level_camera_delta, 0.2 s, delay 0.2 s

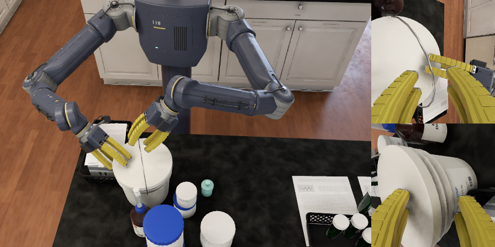R -228 1024 682, 65 70 -29, -64 71 30, 69. L -153 916 685, -61 75 -24, -76 -64 -7, 41. Camera 1188, 0 77 64, 100 0 0

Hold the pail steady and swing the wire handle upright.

R502500500501500502507 L526472507502498500540
